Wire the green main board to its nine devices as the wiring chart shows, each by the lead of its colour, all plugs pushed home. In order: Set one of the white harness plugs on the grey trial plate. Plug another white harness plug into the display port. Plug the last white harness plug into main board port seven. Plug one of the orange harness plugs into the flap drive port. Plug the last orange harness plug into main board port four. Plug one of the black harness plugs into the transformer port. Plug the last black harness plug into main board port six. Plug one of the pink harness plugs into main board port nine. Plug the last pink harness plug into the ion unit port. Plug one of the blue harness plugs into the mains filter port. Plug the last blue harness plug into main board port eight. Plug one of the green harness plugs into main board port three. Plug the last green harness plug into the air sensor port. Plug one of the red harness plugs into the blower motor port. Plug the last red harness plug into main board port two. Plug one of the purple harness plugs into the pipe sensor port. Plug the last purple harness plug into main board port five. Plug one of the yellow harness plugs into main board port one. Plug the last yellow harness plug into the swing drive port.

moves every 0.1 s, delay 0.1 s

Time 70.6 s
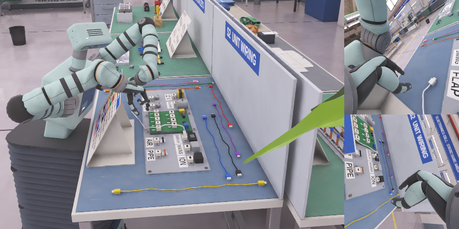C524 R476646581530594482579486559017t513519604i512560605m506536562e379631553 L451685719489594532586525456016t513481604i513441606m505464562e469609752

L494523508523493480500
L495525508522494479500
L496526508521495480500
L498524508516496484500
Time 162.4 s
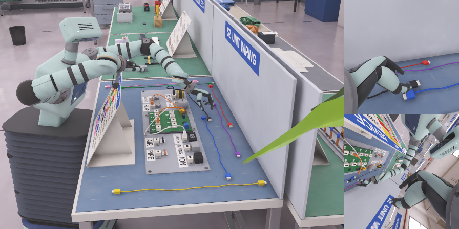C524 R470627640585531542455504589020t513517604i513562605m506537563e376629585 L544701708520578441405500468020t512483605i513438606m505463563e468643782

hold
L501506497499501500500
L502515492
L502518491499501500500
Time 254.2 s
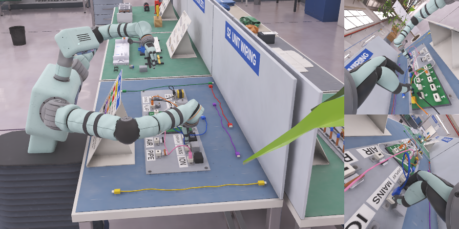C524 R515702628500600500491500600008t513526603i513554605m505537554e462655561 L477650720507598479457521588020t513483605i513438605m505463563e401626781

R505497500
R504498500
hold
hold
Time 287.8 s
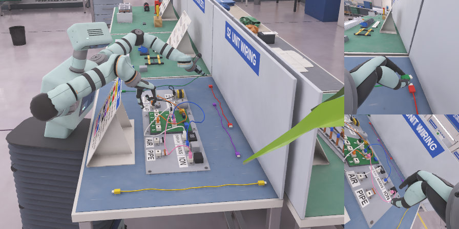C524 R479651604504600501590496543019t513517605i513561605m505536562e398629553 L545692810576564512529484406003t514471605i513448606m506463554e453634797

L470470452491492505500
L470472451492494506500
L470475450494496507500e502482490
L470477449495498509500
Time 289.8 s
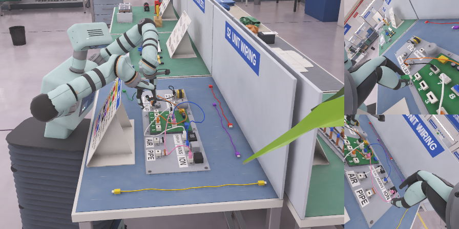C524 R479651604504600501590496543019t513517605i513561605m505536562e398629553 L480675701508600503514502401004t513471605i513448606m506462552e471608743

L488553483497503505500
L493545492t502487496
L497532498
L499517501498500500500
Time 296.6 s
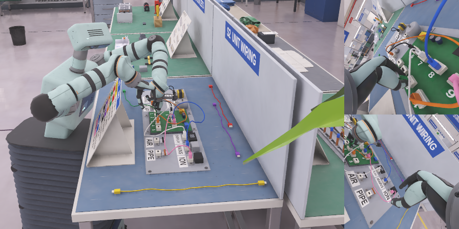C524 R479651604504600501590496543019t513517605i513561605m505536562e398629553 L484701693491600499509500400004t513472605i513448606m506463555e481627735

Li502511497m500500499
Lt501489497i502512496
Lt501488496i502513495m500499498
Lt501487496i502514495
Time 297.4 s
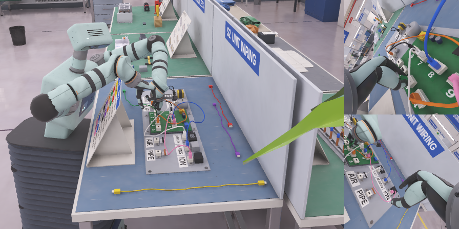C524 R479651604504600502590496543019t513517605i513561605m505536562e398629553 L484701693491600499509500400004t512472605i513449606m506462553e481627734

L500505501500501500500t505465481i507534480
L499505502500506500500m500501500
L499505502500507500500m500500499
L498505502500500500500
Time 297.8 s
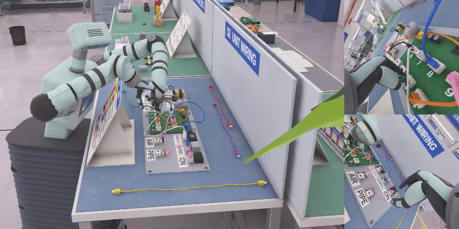C524 R479651604504600502590496543019t513517605i513561605m505536562e398629553 L484702693491600499505500400002t513470604i513449605m506462554e481627734

L498505501500492500500
L500505501500489500500
L501505501500492500500
L501503501500500500500
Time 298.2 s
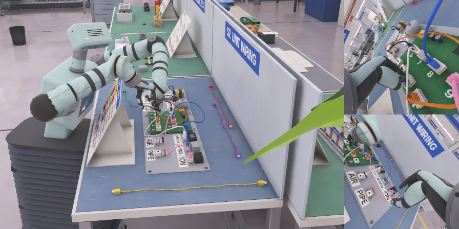C524 R479651604504600501590496543019t513517605i513561605m505536562e399630553 L484703693491600499513500401002t513470604i513449606m506462553e482629734

L501503502500507500500
L499503502500508499500
L498504502
L499504502500500500500
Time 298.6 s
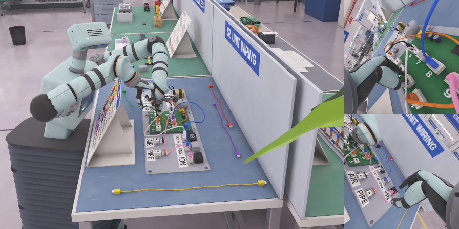C524 R479651603504600502590495543019t513517605i513561605m505536562e398629553 L484703693491600500508500400002t513470604i513449605m506462553e481628734

L499504502500498501500
L499505502
hold
hold
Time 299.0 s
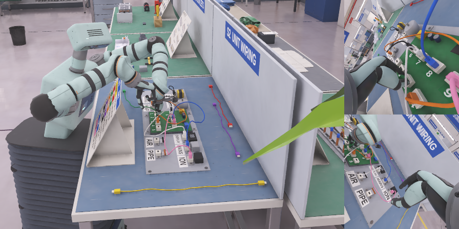C524 R479651604504600502590496543019t513517605i513561605m505536562e399629553 L484703693490600499509500400002t513470604i513449605m506462553e482628734

L500499502t504468483i507533481
L499499502t502479491i504522490m500500502
L499500502t501498498i501503498m500500504
L499496502t500510500i500492500m499501509
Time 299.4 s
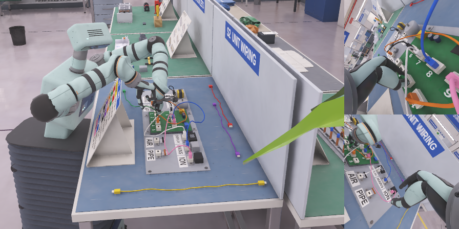C524 R479651604504600501590496543019t513517605i513561605m505536562e399630553 L484703693490600500509500400003t513471604i513449605m506462553e481628734

L500486502499500499500t500510500i500491500
L503473502t500510500i500491500m499501507
L505459504497499499500t500505500i500496500m500500503
L508450506493498499500t500501500
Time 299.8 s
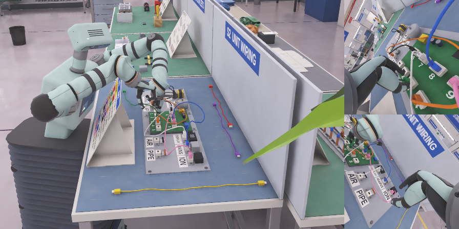C524 R479651604504600501590496543019t513517605i513561605m505536562e398630553 L485697693491600499509500400016t513480604i513441605m505463562e480624735

L510448511488496497500i499501500
L512449517484493495500
L515453524483489492500
L517461527483487490500
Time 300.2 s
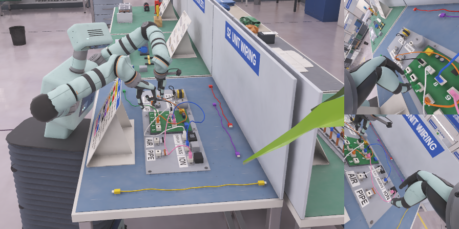C524 R479651604504600502590496543019t513517605i513561605m505536562e398629553 L490675697496598481515482403017t513481604i513440605m505463563e473612750

L513478522487492490500
L508493515491499490500
L504499508495501494500
hold
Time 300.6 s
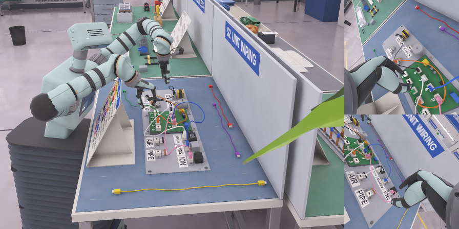C524 R479651604504600501590496543019t513517605i513561605m505536562e398630553 L496664705514591461521459411017t513481604i512440605m505463563e466612768

hold
hold
B500499501
B499492506
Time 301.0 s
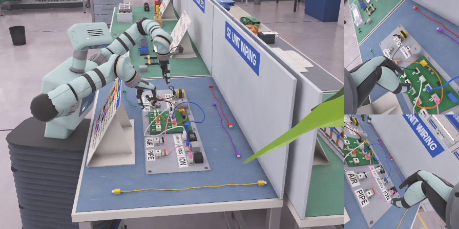C524 R479651604504600501590496543019t513517605i513561605m505536562e398630553 L497665706515590460520458412017t513481604i512440605m505463563e466613769

L499499500 B497480517
B495466529
B493454538
L497497495501500499500 B492446544
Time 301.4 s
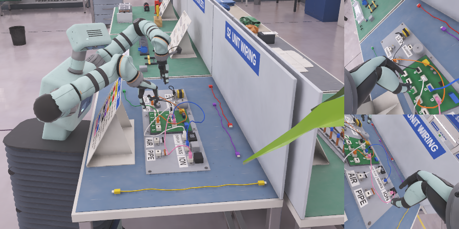C524 R481650603504600501588496547019t513517605i513561605m505536562e402630546 L493665706517590460524457413017t513481604i512440605m505463563e459613765

B492443546
L500500501 B493444546
B494450542
B494459534
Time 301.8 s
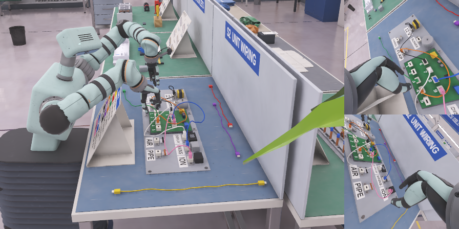C524 R484651593504600502581495559019t513517605i513561605m505536562e415629529 L482664697523591464536458417017t513481604i512440605m505463563e441613753

B495471524
B498485512
hold
hold
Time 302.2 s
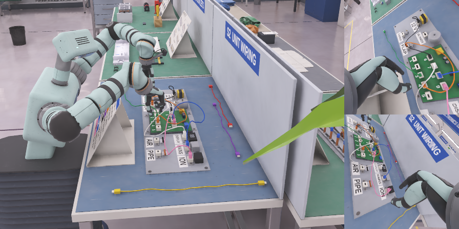C524 R487651589504600503576495565019t513517605i513561605m505536562e423629520 L478665692525591466542458419017t513481604i512440605m505463563e431613746

hold
hold
hold
hold
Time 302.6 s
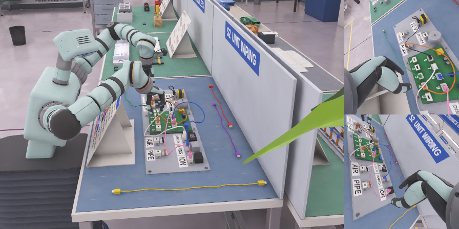C524 R488651590504600502576496565019t513517605i513561605m505536562e423630520 L478665693525591466542458420017t513481604i512440605m505463563e431613746

hold
hold
L498497507494496499500
L496496513487491497500
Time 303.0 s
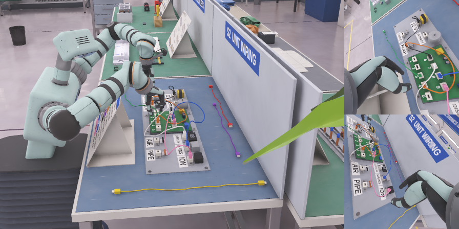C524 R487651590504600502576496565019t513517605i513561605m505536562e423630520 L478665693525591466542458420017t513481604i512440605m505463563e432613746

L494496518481487496500
L493496520477484496500
L493496519476482496500
L493496517476481497500
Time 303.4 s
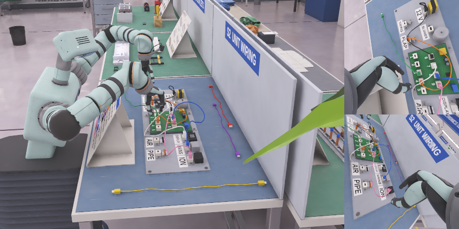C524 R487651590504600503576496565019t513517605i513561605m505536562e423630520 L476663698535580452551440438017t513481604i512440605m505463563e422620759

L494496516476480498500
L496496515477480498500
L496496515477480499500
L497496516477480500500
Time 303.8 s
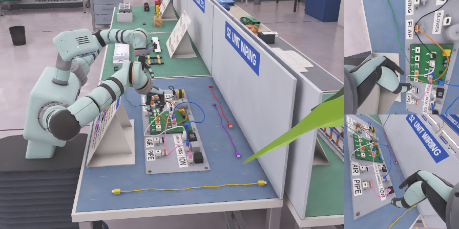C524 R487651590504600503576496565019t513517605i513561605m505536562e423630520 L475662705555558440560422481017t513481604i512440605m505463563e405628770

L499496517478479501500
L500496517478478502500
L501497518478479502500
L502498519479479503500
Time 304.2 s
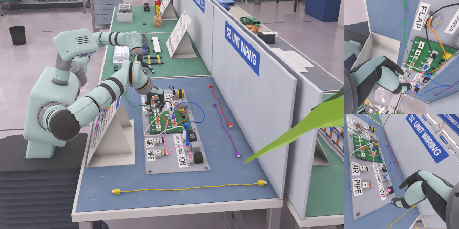C524 R487651590504600502576496565019t513517605i513561605m505536562e423630520 L475660713576536447558425533017t513481604i512440605m505463563e390632774

L503499520479478504500
L503500522479478504500
L503502524479478505500e481507500
L503503525480477505500
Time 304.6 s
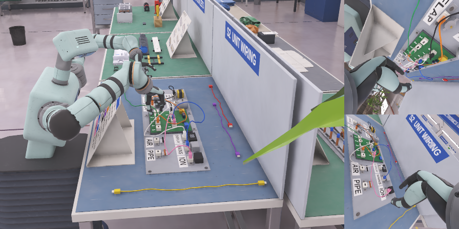C524 R487651590504600502576496565019t513517605i513561605m505536562e423630520 L477659723590526465544446572017t513481604i512440605m505463563e379634774

L503504526481477505500
L502506528481477506500
L500508529481477506500
L499509530481477506500
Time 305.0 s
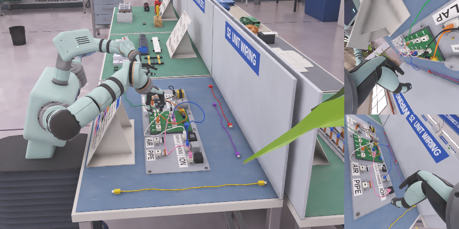C524 R487651590504600502576496565019t513517605i513561605m505536562e423630520 L479661734596526487521471593017t513481604i512440605m505463563e370636773

L497510531482476507500
L495512531483475507500
L493513531483475507500
L491514532484475507500
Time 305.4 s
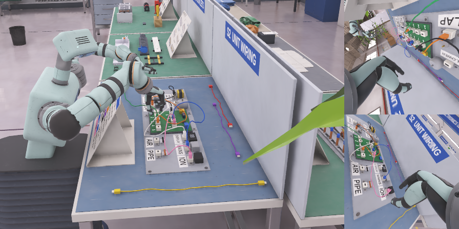C524 R487651590504600502576496565019t513517605i513561605m505536562e423630520 L478668751591538516482502598017t513481604i512440605m505463563e363637772

L489515532485474507500
L486516532486474507500
L483517531487473507500
L480517530489472507500
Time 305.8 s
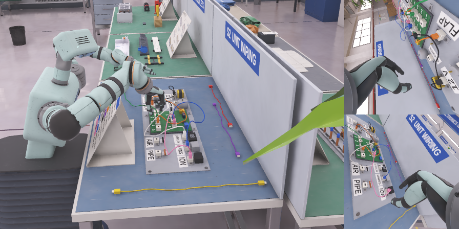C524 R487651590504600502576496565019t513517605i513561605m505536562e423630520 L473675766576553537445521581017t513481604i512440605m505463563e358635769

L477517528490472507500
L475517527491472508500
L472517525493471508500e504477492
L470517523495471509500e506479493
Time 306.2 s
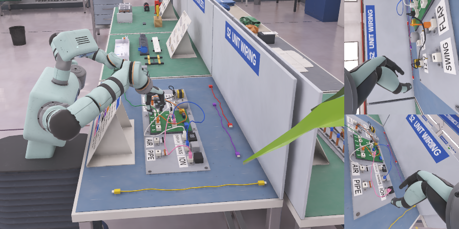C524 R487651590504600502576496565019t513517605i513561605m505536562e423630520 L463684779549568554415524547017t513481604i512440605m505463563e355629765

L467517520497471509500e507485495
L464518516499470510500
L463518512501471511500
L464519509503474511500
